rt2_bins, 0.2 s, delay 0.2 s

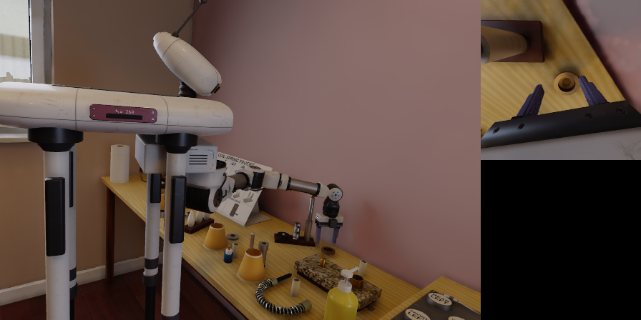R 867 100 56, 0 1 -100, 97 -24 0, 69. Base. Camera -78 -919 637, 42 89 -19, 91 -41 9

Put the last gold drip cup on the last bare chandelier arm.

0 129 126 127 127 129 128 94 128 128 128
